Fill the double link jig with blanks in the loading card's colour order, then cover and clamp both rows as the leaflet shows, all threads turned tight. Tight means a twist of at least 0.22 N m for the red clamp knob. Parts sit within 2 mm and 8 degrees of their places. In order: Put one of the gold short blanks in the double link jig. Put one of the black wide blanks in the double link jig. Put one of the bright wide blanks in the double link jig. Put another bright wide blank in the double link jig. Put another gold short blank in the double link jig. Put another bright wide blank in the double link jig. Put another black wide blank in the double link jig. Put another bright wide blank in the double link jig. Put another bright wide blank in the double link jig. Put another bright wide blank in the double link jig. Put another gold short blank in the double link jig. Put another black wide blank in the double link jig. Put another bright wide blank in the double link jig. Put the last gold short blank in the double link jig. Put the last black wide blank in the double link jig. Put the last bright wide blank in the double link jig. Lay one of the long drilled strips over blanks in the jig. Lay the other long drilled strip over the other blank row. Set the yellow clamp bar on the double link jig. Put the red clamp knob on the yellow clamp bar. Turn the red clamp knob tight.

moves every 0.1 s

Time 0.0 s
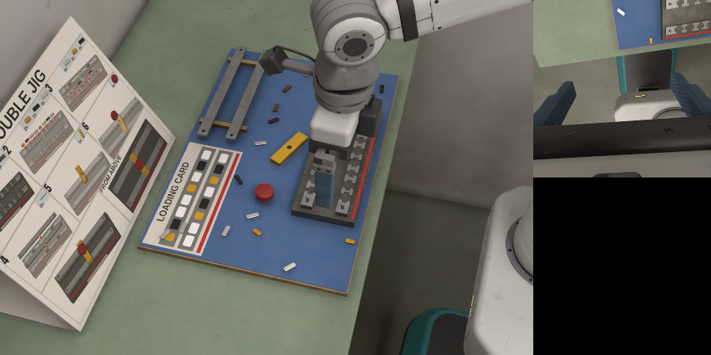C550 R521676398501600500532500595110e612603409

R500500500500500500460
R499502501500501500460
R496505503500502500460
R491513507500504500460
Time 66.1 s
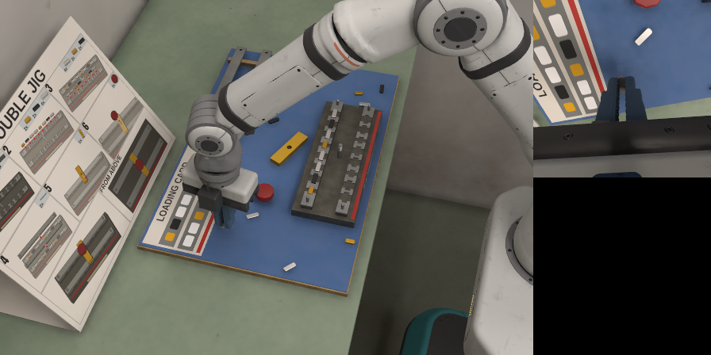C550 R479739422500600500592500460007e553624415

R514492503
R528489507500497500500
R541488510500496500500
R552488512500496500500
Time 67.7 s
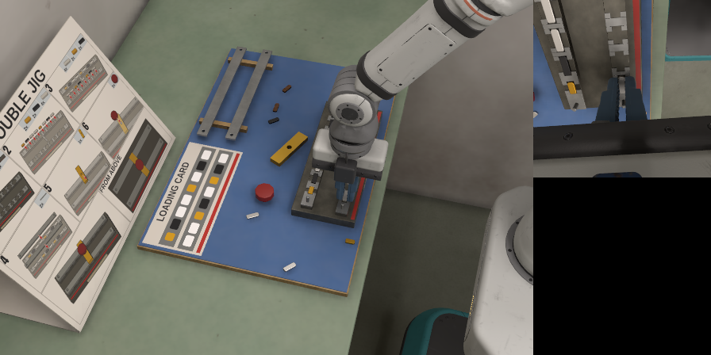C550 R529738434500600499596500473007e586607418

R500502500
R500501500
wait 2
R500500500
hold
R499500498
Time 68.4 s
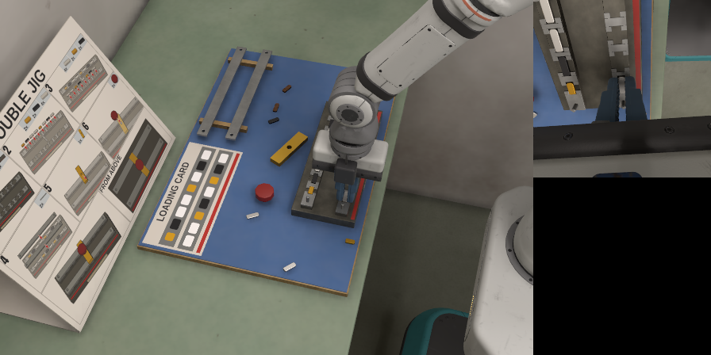C550 R530738434500600499596500474007e586607418

R499500497
hold
R499501497500500500500
hold
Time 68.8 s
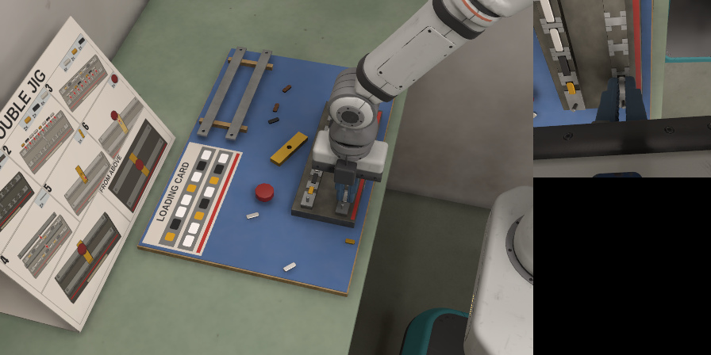C550 R529738434500600501596500474007e586607418

hold
R499500497
hold
R499500496
R498500495
hold
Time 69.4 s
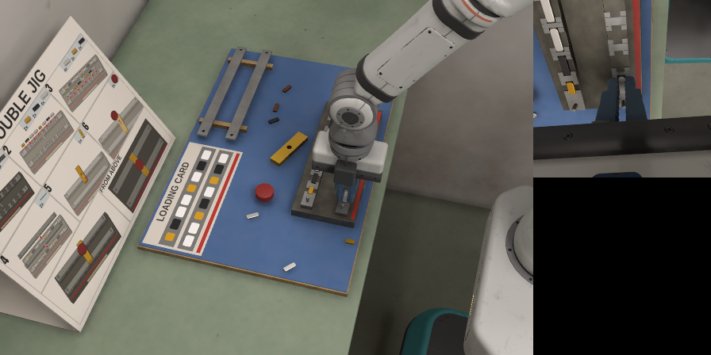C550 R529738434500600501596500474007e586607417

R498501494
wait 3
R498500495
R498500493
R498500492
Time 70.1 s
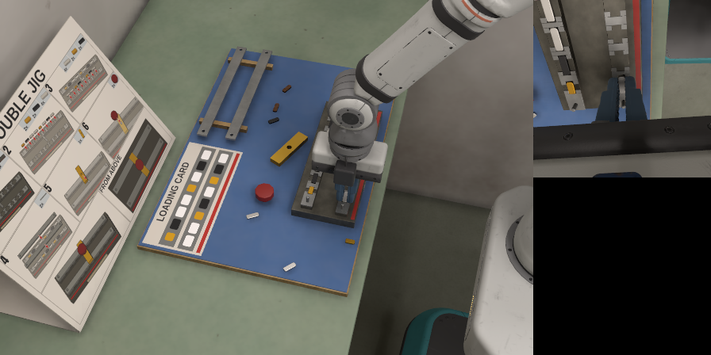C550 R529738434501600501596500474007e586607417

hold
R498501494
hold
hold
R500500499500500500500
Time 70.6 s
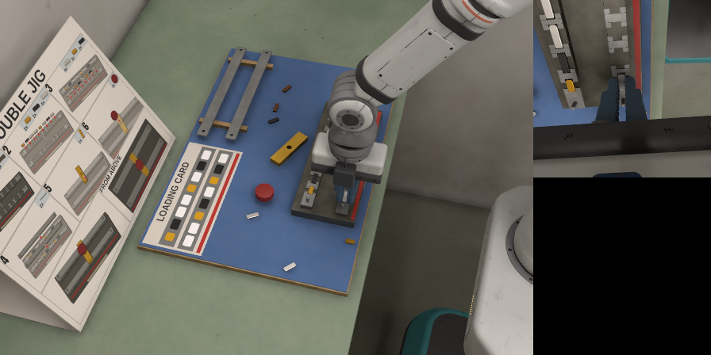C550 R529738434500600502596500474007e586607417

hold
hold
hold
R500500499500500500511
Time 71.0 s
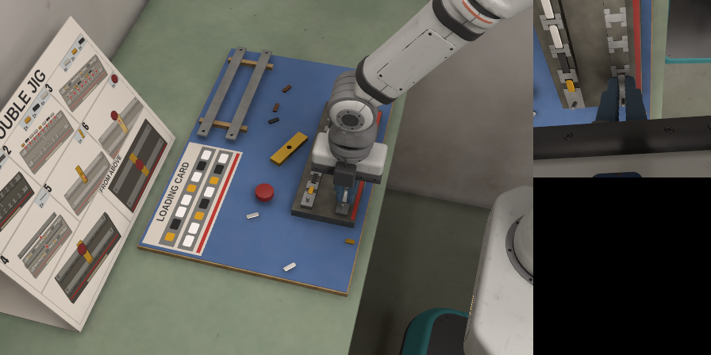C550 R529738434500600502596500474007e586607417

hold
hold
hold
R499499499
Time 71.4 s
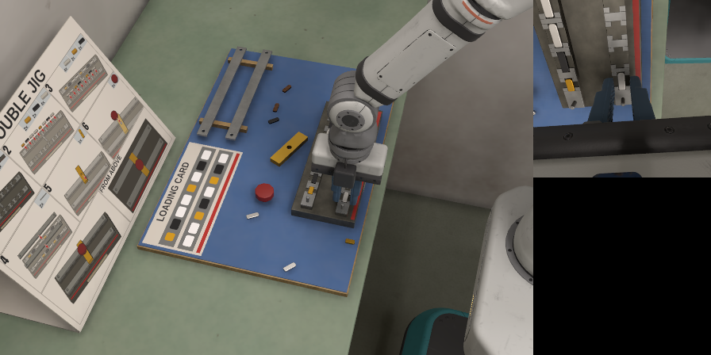C550 R529738433500600502596500474018e586607417

R499496497499500500500
R499491496498501501500
R498485496498502501500
R497483496499504500500
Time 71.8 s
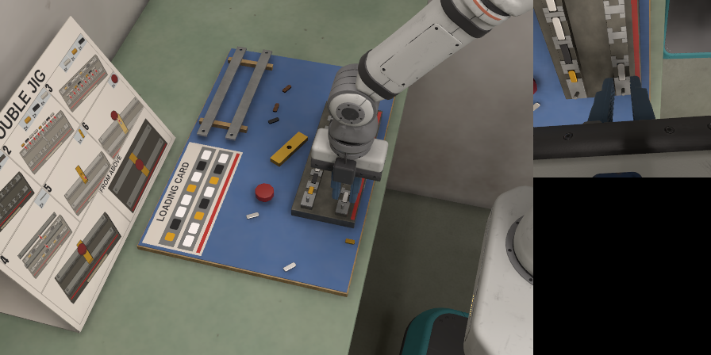C550 R529734432500600500596500472018e589606416

R494486494500507500500
R492490491500508500500
R491493489500509500500
R490496488500509500500
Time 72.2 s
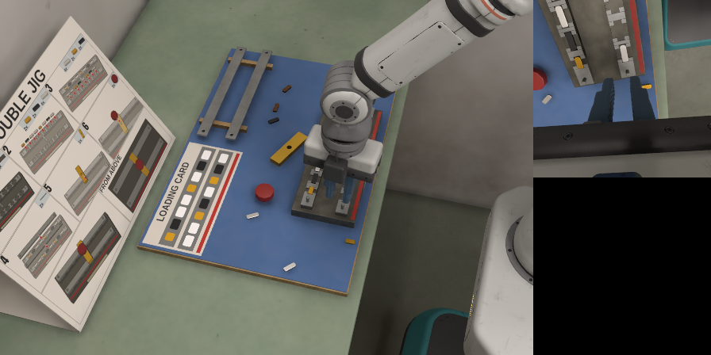C550 R525730428500600500592500461018e591606415

R490498488500509500500
R490500487500509500500
R490502488500509500500
R489503488499509500500
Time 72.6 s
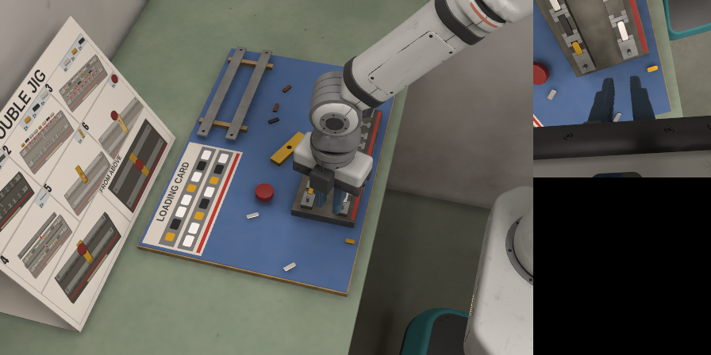C550 R521730423500600500586500449018e588606413

R489503488499509500500
R490504487500509500500
R490504487500509500500
R490505488500510500500
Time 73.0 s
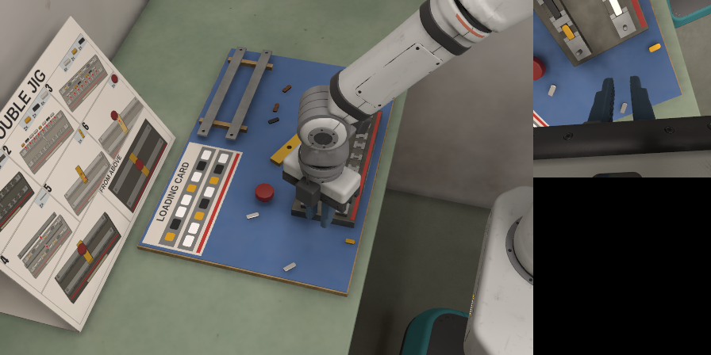C550 R517732418500600500579500438018e583608412

R490505488500510500500
R489505488500509501500
R489506488499509501500
R490506488499509500500
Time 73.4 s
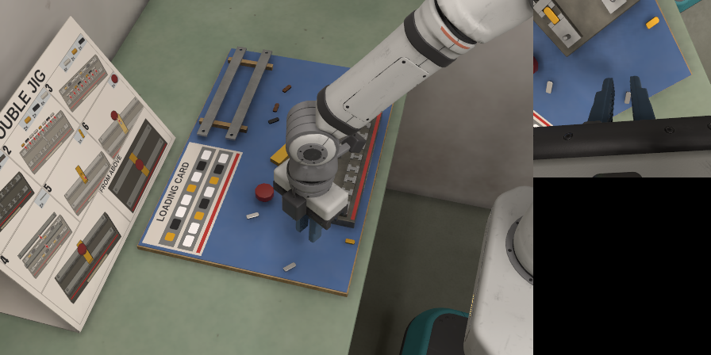C550 R513734413500600500569500428018e579609411

R490505487500509500500
R490505487500509500500
R490505488500509500500
R490505489500509500500
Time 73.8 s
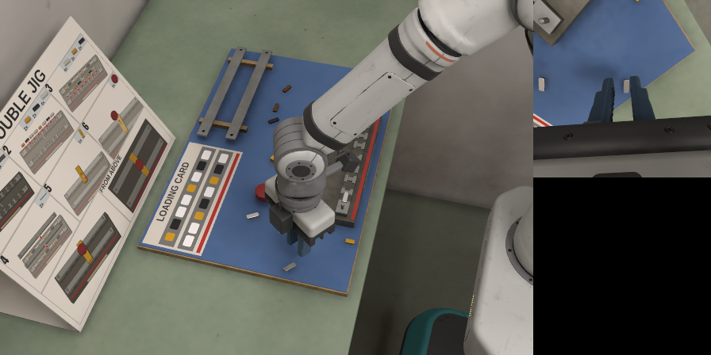C550 R509737408500600500559500420018e574611409

R490505489500509500500
R493504491500508501500
R495504494499506501500
R497502497499504500500
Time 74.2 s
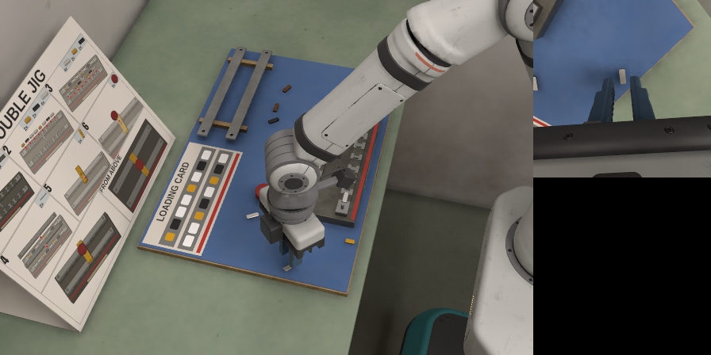C550 R506738404500600500551500414018e571612408

R499501499500502500500
hold
hold
hold
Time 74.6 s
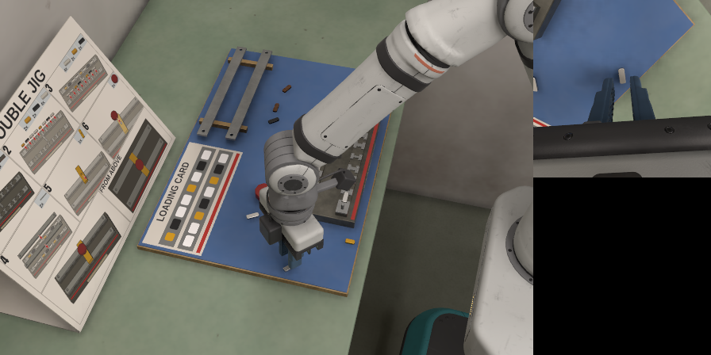C550 R506739404500600500550500413018e571613407

R500508499500498500500
R500516499500496500500
R500516499
R500511500
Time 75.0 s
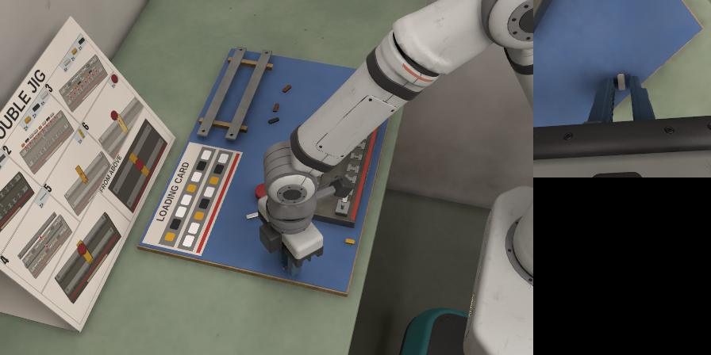C550 R505744404500600500553500415018e567614407

R500506500
R500504500
hold
hold
R500499500500500500482
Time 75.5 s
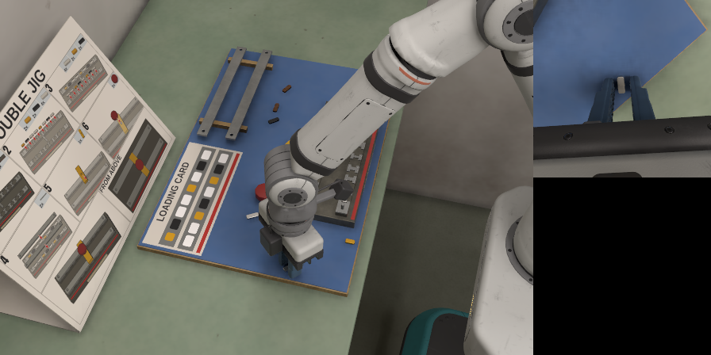C550 R506745404500600500553500415018e566615407

hold
hold
hold
hold
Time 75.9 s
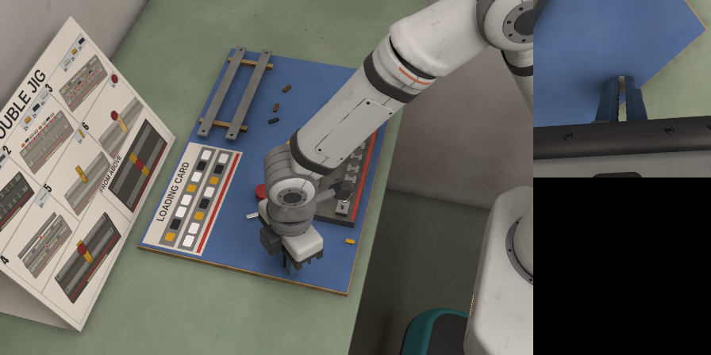C550 R505745404500600500553500415007e566615407

hold
hold
R500497500
R500492500
R501486500
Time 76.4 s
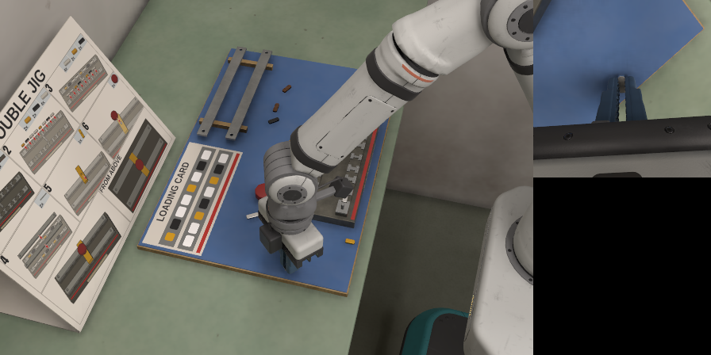C550 R506743404500600500553500415007e567614407

R501483500
R500487500
hold
hold
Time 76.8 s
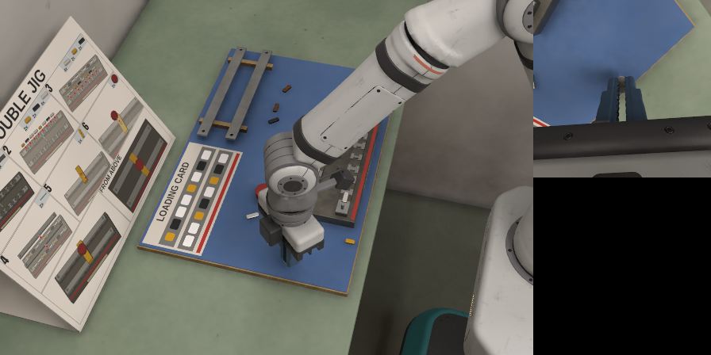C550 R506739404500600500553500415007e570613407

hold
R503496505500496500500
R508492511500492500500
R515489520500486500500
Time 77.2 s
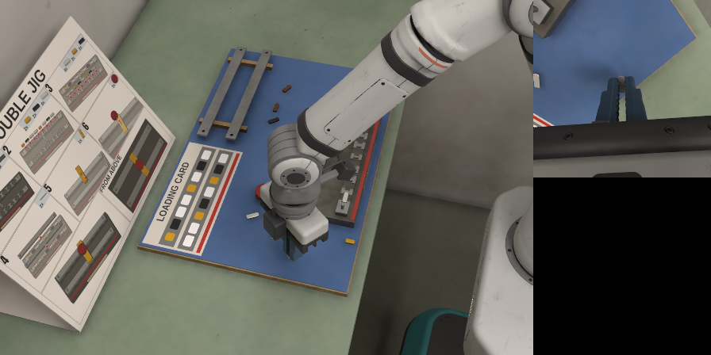C550 R508737407500600500559500419007e572612408

R521489529500482500500
R526489537500479500500
R530490543501479499500
R532492544501479499500
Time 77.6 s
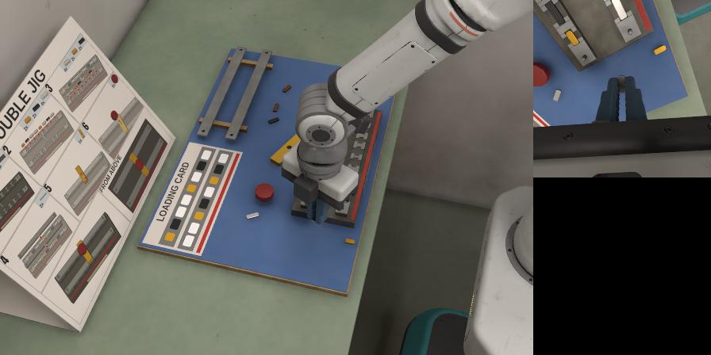C550 R518733423500600499580500440007e582608413

R532495544501478499500
R529499541501478500500
R524503535501479500500
R517508525501484499500
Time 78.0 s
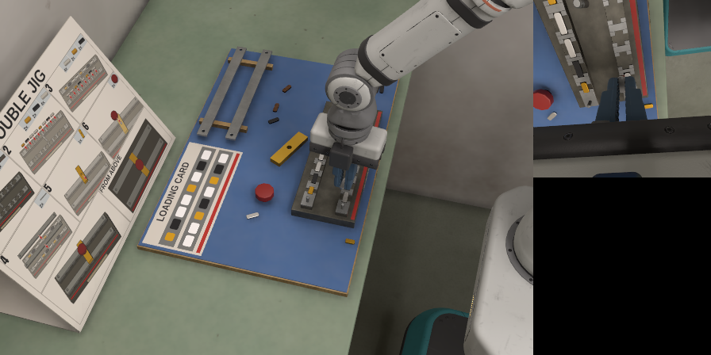C550 R529733438500600499594500466007e590606417

R511511516501489499500
R506512507501494500500
R502511502
R500508500
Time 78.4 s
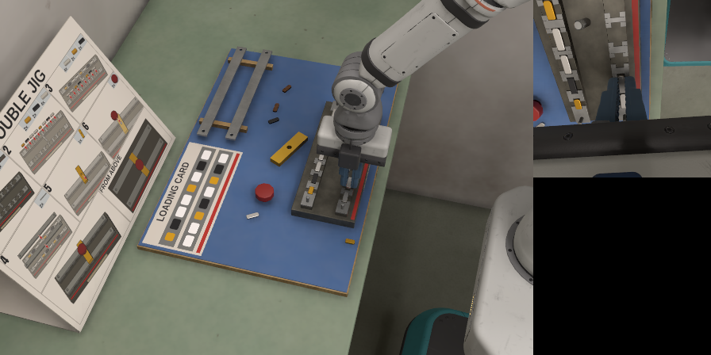C550 R531737441500600500596500473007e588607419

R499505500
R500503500
R500502500
hold
hold
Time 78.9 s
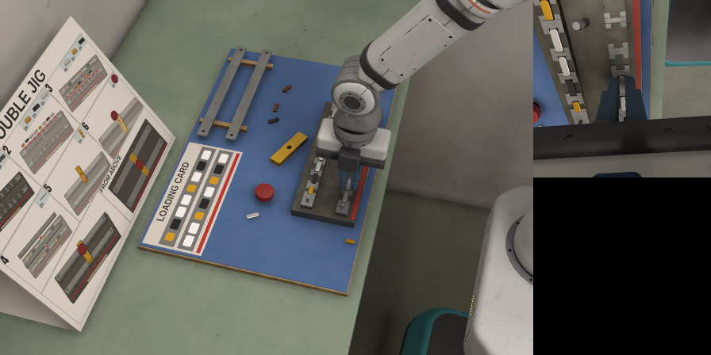C550 R531738441500600500596500473007e586607420

R500500500
hold
hold
hold
R500500500500500500511
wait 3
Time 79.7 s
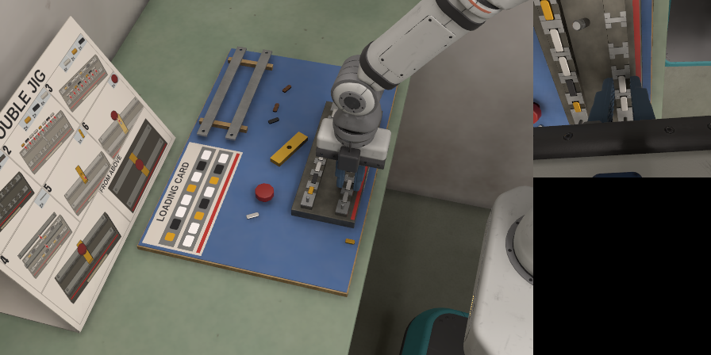C550 R531738441500600500596500473018e586607420

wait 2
R500499500
R500496500
R500492500500498500500
R500491498500494500500
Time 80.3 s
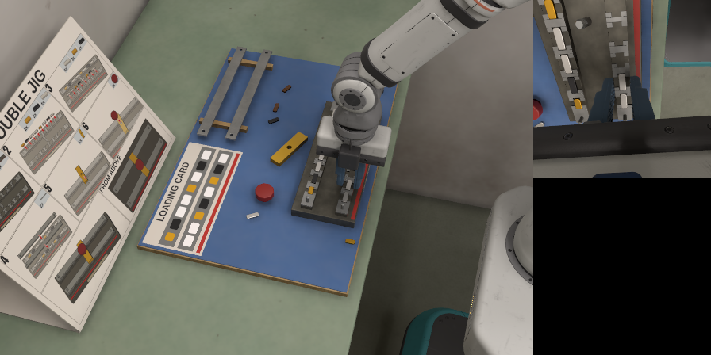C550 R531736441500600500597500475018e588607419

R500492495500488500500
R499493491500480500500
R500493488500474500500
R500494485500472500500
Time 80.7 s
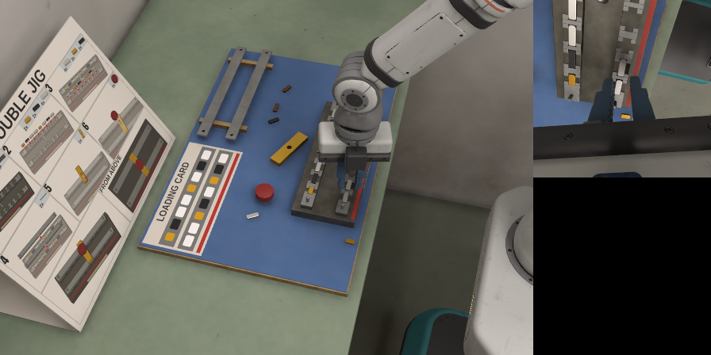C550 R531733437500600500600500505018e591606417

R500495483500472499500
R499497483500472499500
R499498483500472500500
R500498483500472500500
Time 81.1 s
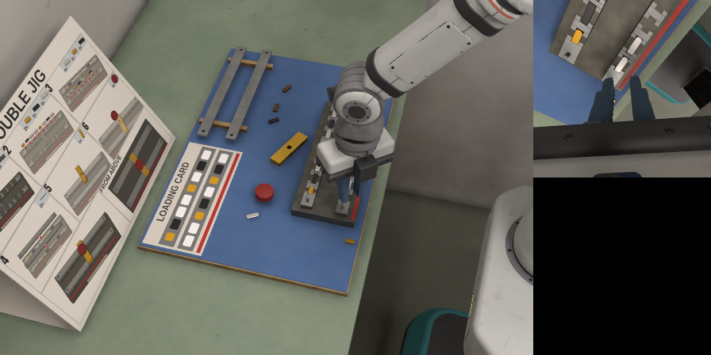C550 R531732430500600500590500544018e592605415

R500499483500472500500
R499501483500472500500
R499502483499473500500
R500503483500473500500
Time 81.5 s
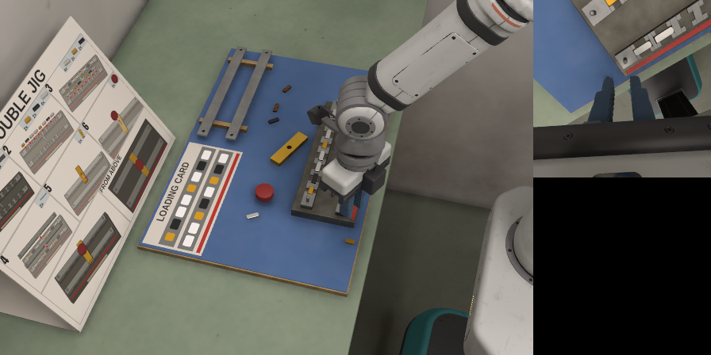C550 R531732423500600500566500575018e593605413

R500505484500472500500
R500507485500472500500
R500509488500475500500
R500512492500481500500
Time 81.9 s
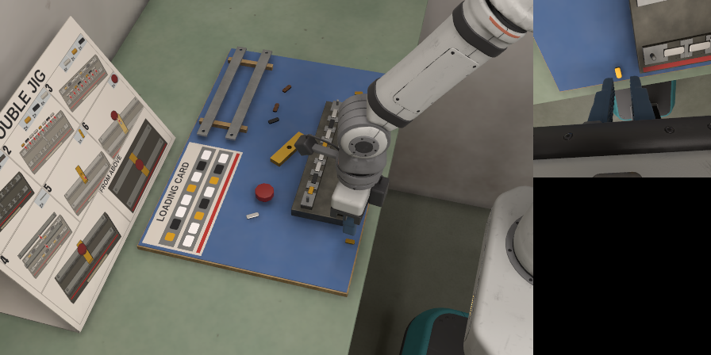C550 R531736417500600501534500594018e591605412

R500512495500487500500
R499508498
hold
hold
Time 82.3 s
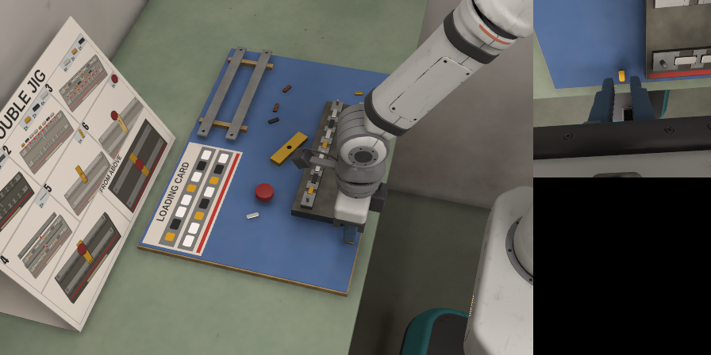C550 R531739416500600500526500597018e588606412

R500508500
R500515500
R500516500500499500500
R500510500
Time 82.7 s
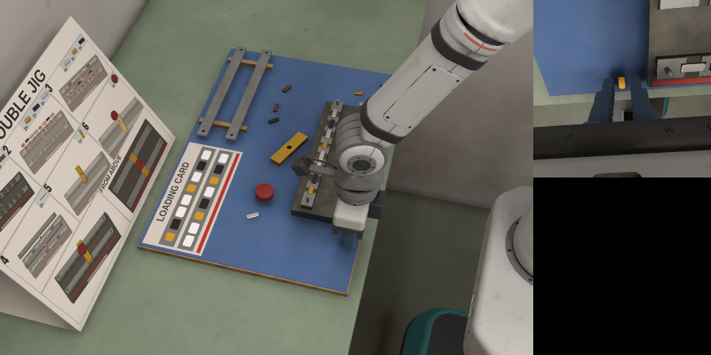C550 R531744416500600500525500597018e583608412

R501506500
R500503500
hold
hold
R500500500500500500482
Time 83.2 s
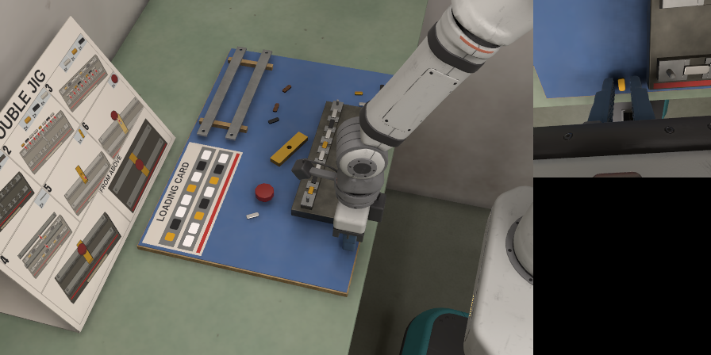C550 R531745416500600500525500597018e582608412

hold
hold
hold
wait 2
R500498500
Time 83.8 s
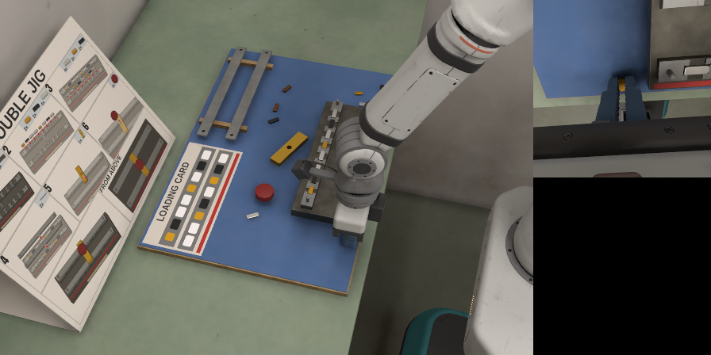C550 R531745416500600500525500597007e582608412

R500495500
R500489500
R500483500
R501484499
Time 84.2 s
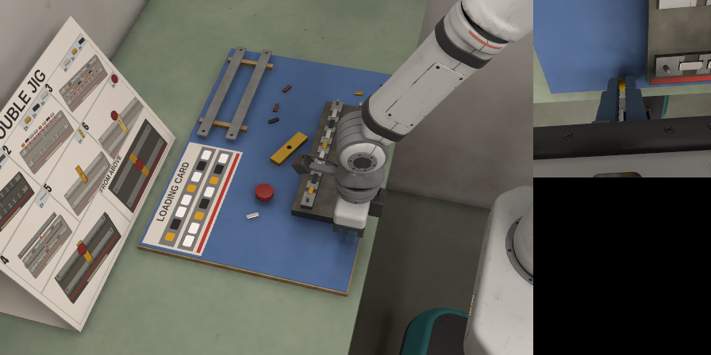C550 R531741416500600500525500597007e586607412

R500491500
R500498500
hold
hold
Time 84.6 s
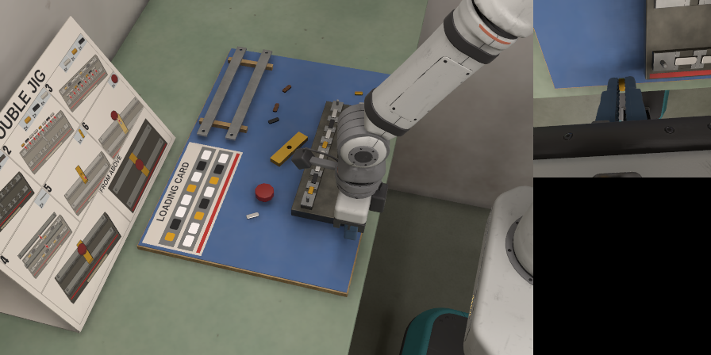C550 R531739416500600500525500597007e588606412

R500493502500505500500
R500486505499511500500
R501483510499518500500
R501486514500524500500
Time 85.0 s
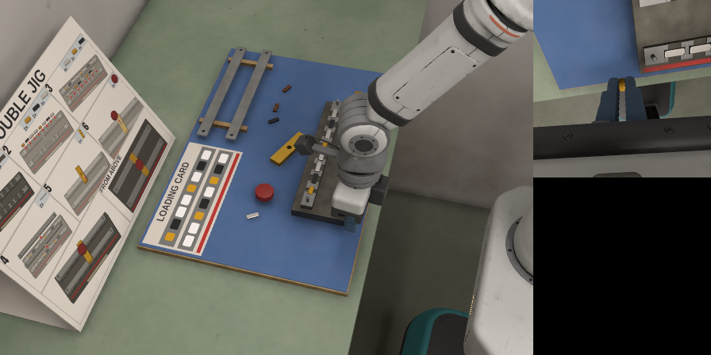C550 R531734418500600500539501592007e592605412

R501490518500528499500
R502493521500528499500
R502495522500528500500
R502497522501528500500
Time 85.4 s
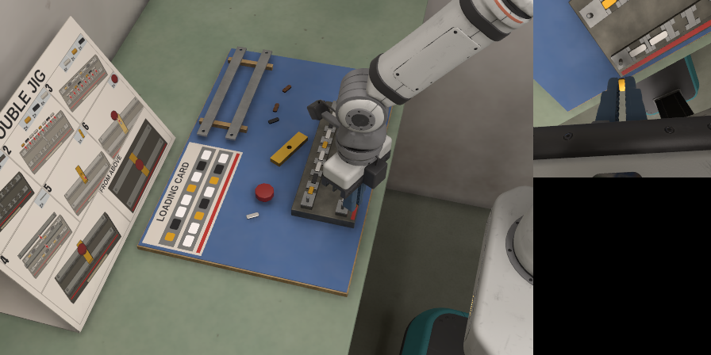C550 R531731426500600499571500570007e594605414

R502498521501528500500
R502500521500528500500
R502501522500528500500
R502502522500528500500
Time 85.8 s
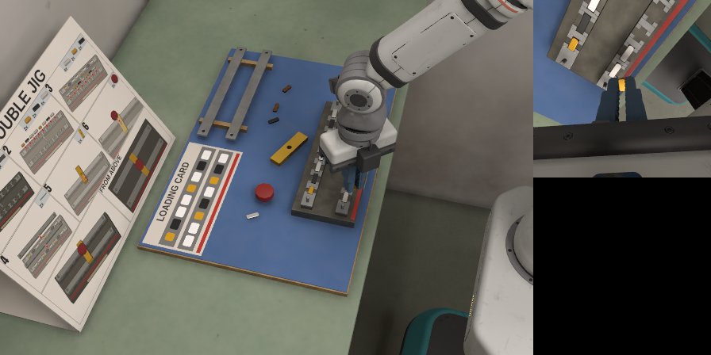C550 R532731435500600500593500536007e594605416

R501503522500528500500
R501504521500528500500
R502505519501528500500
R502506517501527500500
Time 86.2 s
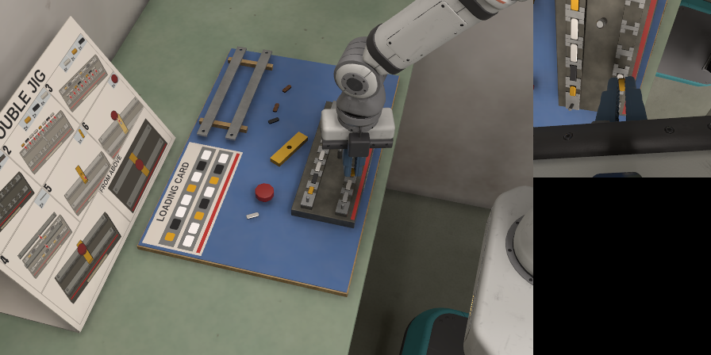C550 R533732444500600500600500496007e591606419

R501507512500521500500
R500508508500514500500
R500509503500507500500
R501509500
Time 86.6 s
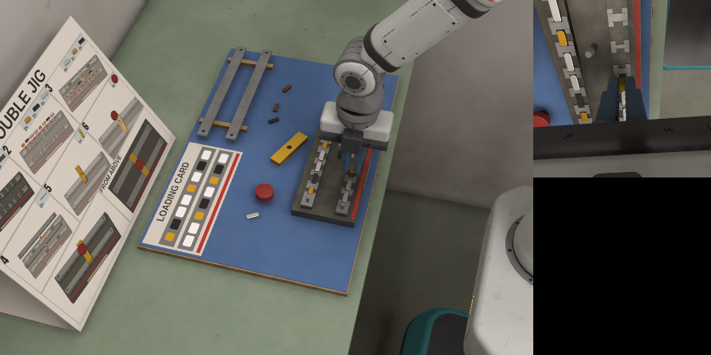C550 R533736447500600500597500474007e588607422

R501508500
R500505500
R500503500
R500502500
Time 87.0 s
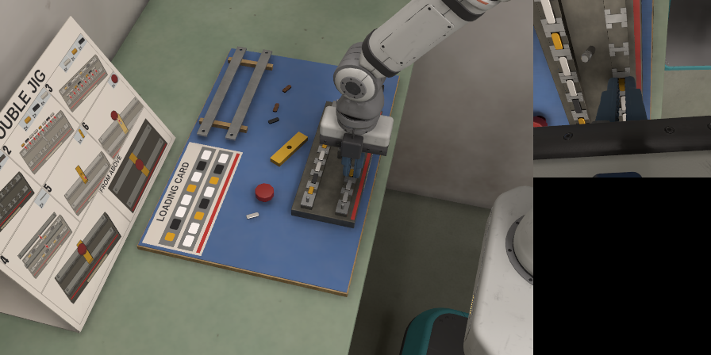C550 R533738447500600500596500474007e586607422

hold
hold
R500501500500500500511
hold
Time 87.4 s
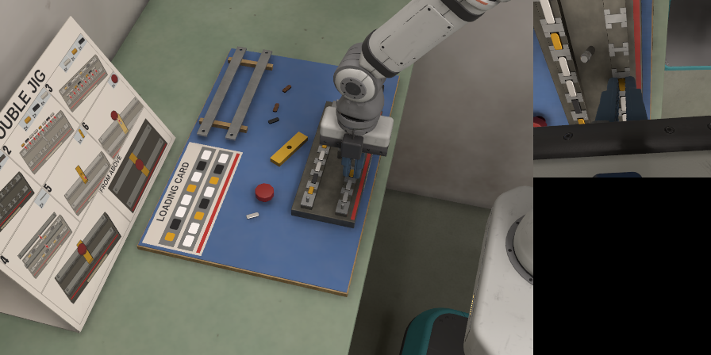C550 R533738447500600500596500474012e586607422

hold
hold
R501499500
R501495500
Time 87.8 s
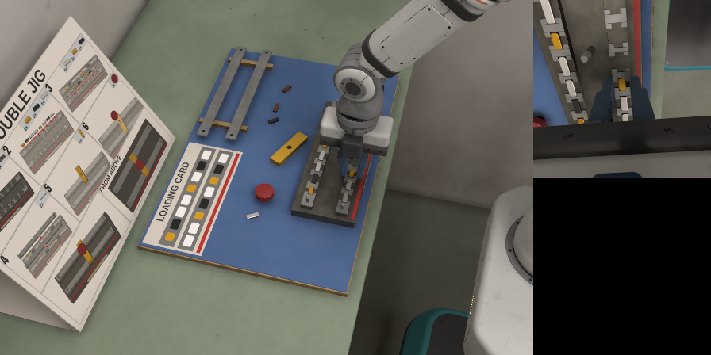C550 R533738447500600500596500474018e586607422

R498486502500502500500
R494476507500506500500
R486475516500512500500
R477482526500518500500
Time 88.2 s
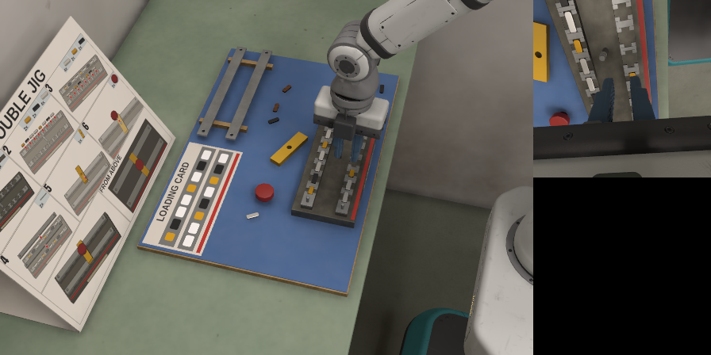C550 R529729452500600500593500463018e590606421

R468493536500522500500
R462502543500524500500
R460508546500524500500
R459512547500523500500
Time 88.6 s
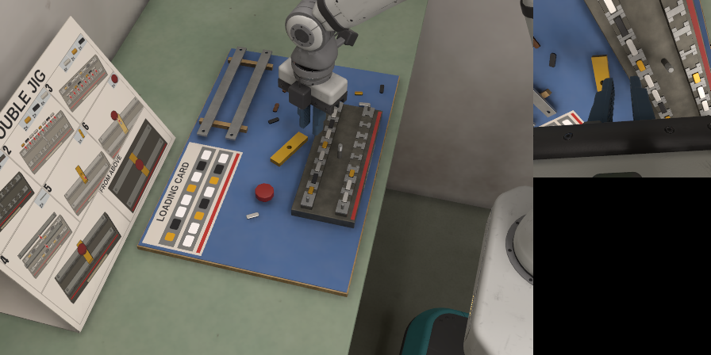C550 R514731469501600499575499434018e578612431

R461514545501523501500
R465516541501523501500
R472515531501521501500
R481513521501516500500
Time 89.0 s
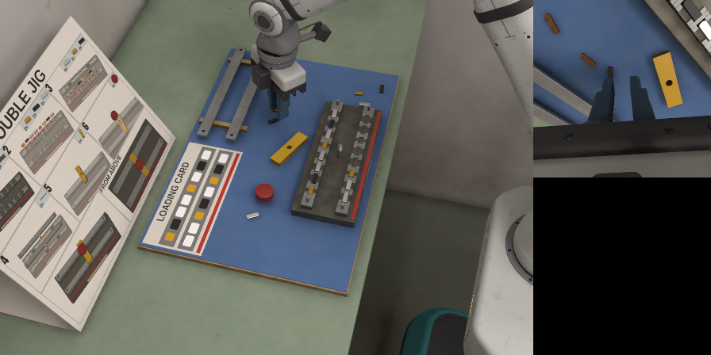C550 R500737484500600500551500414018e564622442

R490509511501509500500
R496505504
R499501501500501501500
hold
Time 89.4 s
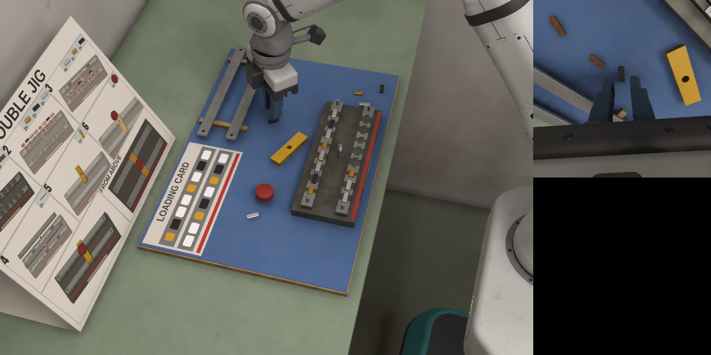C550 R498739486500600500546500411018e561625444

hold
R500508500
R501515501500501500500
R501516501
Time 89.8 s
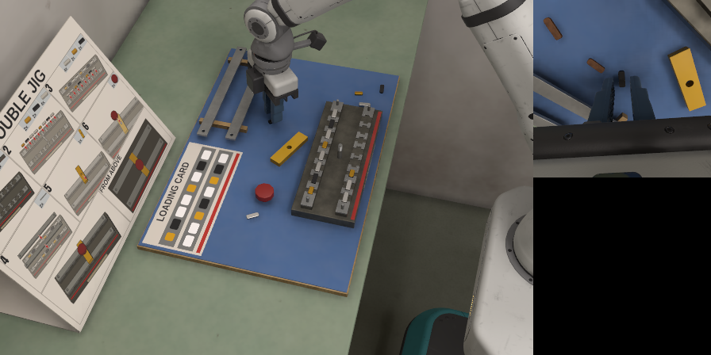C550 R499743486500600500546500411018e560626445

R500511500
R500506499
R500504500
hold
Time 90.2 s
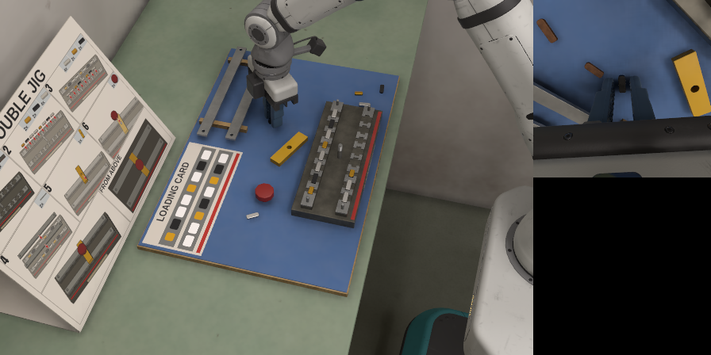C550 R499745486500600500546500411018e559627446

hold
R500499500500500500482
hold
hold
hold
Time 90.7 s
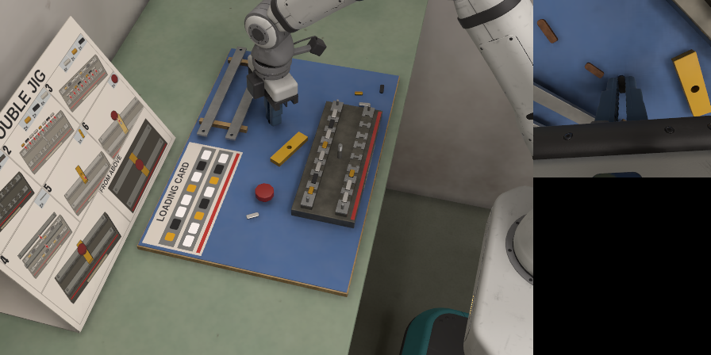C550 R499745486500600500546500411007e559627446

hold
hold
hold
R500497500
R501492499
